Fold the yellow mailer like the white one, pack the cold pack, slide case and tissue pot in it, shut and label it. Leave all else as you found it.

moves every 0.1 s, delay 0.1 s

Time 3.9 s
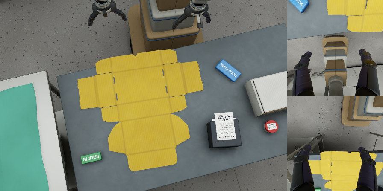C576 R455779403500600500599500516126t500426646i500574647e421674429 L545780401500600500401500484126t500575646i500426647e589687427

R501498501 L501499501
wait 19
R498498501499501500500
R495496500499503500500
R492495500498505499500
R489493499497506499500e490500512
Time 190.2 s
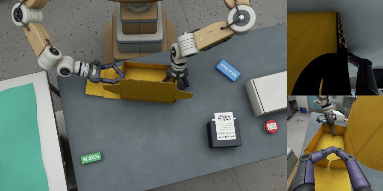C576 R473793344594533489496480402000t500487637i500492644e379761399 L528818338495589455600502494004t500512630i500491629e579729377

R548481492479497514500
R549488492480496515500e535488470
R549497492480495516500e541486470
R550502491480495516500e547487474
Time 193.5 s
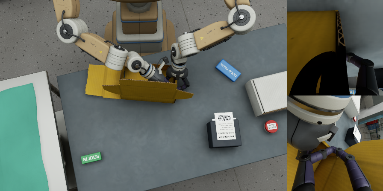C576 R527794332573562471535430437000t500487636i500492644e427750377 L528818337495589454600503494010t500516630i500488629e579729377

Li500498501
hold
R499507501 L501510501496500499500
R498504501 L501507502497500499500
R498500501 L501503502497500499500
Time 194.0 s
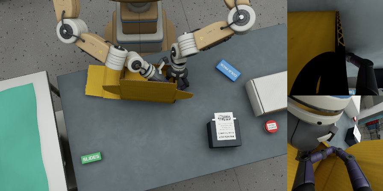C576 R527794332573562471535430437000t500487636i500492644e427750377 L528818337495589455600503494011t500515630i500487630e579729377

R498496501 L501500502498500499500
R497493502 L500497502
L500496502498500500500
R499496502
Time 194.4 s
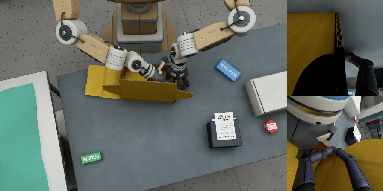C576 R527793332572563472535431437000t500486636i500491644e426749377 L528817338495589455600502494011t500515630i500487630e578728377

Li500499500
hold
hold
hold
R498499502
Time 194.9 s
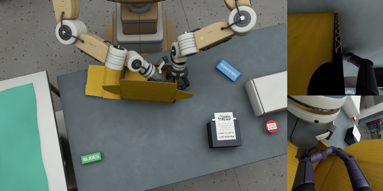C576 R527793332572563472535431437000t500486636i500491644e426749376 L528817338495589454600502493012t500515630i500486630e579728377

hold
hold
hold
R492496504 Lt500512501i500488500
R485492506 Lt500518501i500483500
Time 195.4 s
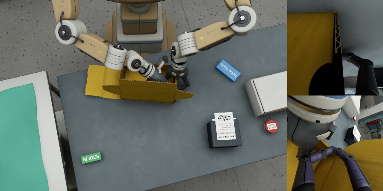C576 R527793332572563472535431437000t500486636i500491644e426749376 L528817338495589454600502493012t500515630i500486630e579728377

R477489509499499500500 Lt500516501
R469487511498498501500
R461488514497497502500e462496500
R455489515496495503500
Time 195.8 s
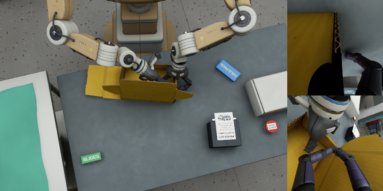C576 R517789335572563471536430438000t500486636i500491644e416750376 L528817338495589454600502493045t500532631i500470630e579728377

R452490515495494504500 L499497501
R450490515495493505500 L500495501t500499499
R450490516494493505500 L500490502501500500500
R449490516494493505500 L500485503502500500500
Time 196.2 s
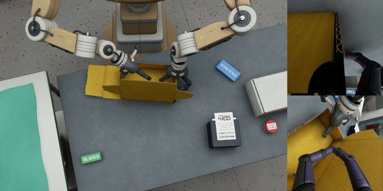C576 R497785341571565472545428447000t500486636i500491644e397747379 L528816338495589454600502493047t500533631i500469630e579728377

R448490516494492505500 L500478505504500500500e499484498
R449490515494492505500 L500473507506500501500e501477498
R449491515494493505500 L501466508508501501500e505474499
R451491515495493504500e461482527 L502464510510501501500e505475500
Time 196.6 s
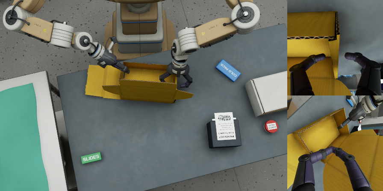C576 R475781348569567473555427459000t500486636i500491644e377742386 L528808340494591459600503493046t500532630i500469630e580721376

R460492513496494504500 L502468510510501501500e503478501
R471492510496495503500 L501474507509501501500e500480501
R484496506 L501486504e500486501
L501495502e498494500
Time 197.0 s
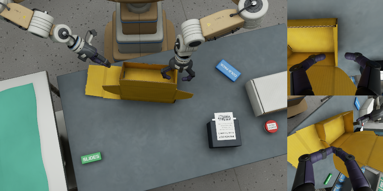C576 R457778353567569473562428469000t500486636i500491644e363736397 L528795343492596472600506492046t500532630i500469630e582711377

Le500500500
hold
hold
hold
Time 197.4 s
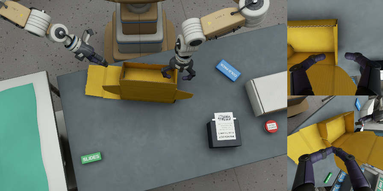C576 R456778353567569474562428469000t500486636i500491644e362735398 L528794344492596473600506492046t500532630i500469630e582709377

R502499501
hold
R502498501
hold
hold
